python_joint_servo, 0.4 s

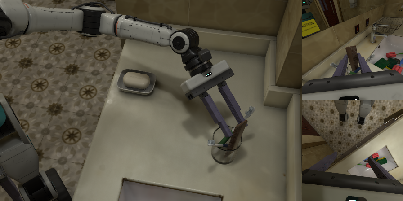R joints 106 2 -86 77 -75 98 -104, 437 53 289, 0 0 -100, 0 100 0, 128. L joints -17 55 37 84 86 -47 144, 500 648 164, 87 0 -49, 0 -100 0, 39. Torso joints 359. Camera 836 201 1017, -50 30 -81, 55 83 -3
right.servo_j([1.856, 0.032, -1.507, 1.335, -1.309, 1.704, -1.812])
right.gripper.move(0.128)
left.servo_j([-0.293, 0.953, 0.653, 1.465, 1.495, -0.826, 2.505])
left.gripper.move(0.039)
torso.move(0.359)

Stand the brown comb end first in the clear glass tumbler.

left.servo_j([-0.280, 0.926, 0.627, 1.444, 1.498, -0.807, 2.464])
left.gripper.move(0.052)
